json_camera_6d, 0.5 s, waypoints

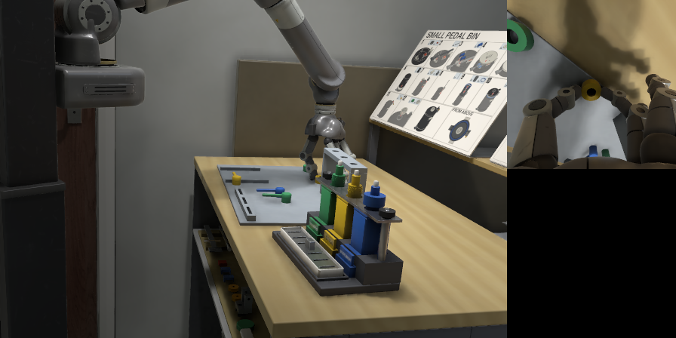R 199 16 1570, -2 98 21, 73 16 -66, 32, tips 0 -29 176, 30 101 173, 0 26 178, -30 101 174. Base. Camera 1234, 6 -97 -24
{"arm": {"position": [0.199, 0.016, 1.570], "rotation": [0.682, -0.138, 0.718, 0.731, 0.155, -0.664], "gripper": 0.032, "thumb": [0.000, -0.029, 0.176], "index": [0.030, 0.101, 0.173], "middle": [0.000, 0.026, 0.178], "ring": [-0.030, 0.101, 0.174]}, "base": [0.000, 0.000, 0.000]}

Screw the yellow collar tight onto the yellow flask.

{"arm": {"position": [0.205, -0.073, 1.541], "rotation": [0.682, -0.139, 0.718, 0.731, 0.154, -0.664], "gripper": 0.017, "thumb": [0.000, -0.025, 0.175], "index": [0.030, 0.098, 0.175], "middle": [0.000, 0.019, 0.176], "ring": [-0.030, 0.098, 0.175]}, "base": [0.000, 0.000, 0.000]}
